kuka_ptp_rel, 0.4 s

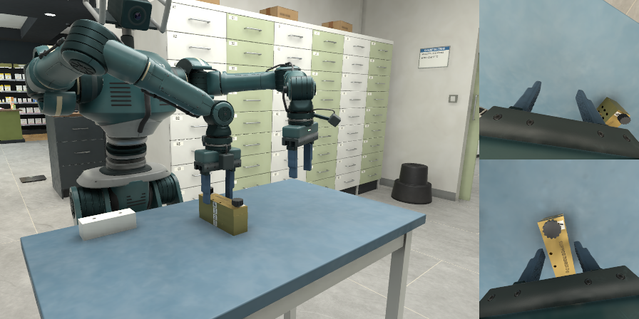R joints 102 -4 -117 87 -75 64 84, 400 74 69, 0 -1 -100, -1 100 -1, 58. L joints 97 49 -102 93 -88 86 -122, 493 273 128, -1 7 -100, 24 -97 -7, 68. Torso joints 428. Base. Camera 1056 -373 320, -77 61 -19, 62 79 0

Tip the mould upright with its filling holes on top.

R: PTP_REL {A1 -2.87, A2 -0.87, A3 -2.05, A4 -1.32, A5 -2.18, A6 -2.37, A7 0.02}
R: GRIP(29.6)
L: PTP_REL {A1 0.18, A2 -4.61, A3 -2.01, A4 -4.62, A5 5.69, A6 6.74, A7 37.50}
L: GRIP(75.7)
